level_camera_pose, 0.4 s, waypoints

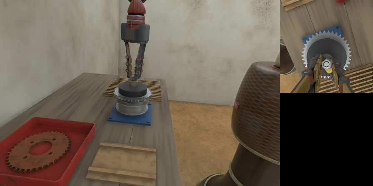R -14 180 596, 0 100 -1, -92 0 38, 22. Camera 356, 2 40 92, 100 -6 0
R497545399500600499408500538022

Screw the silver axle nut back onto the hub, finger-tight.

R497545399500600499471501596017
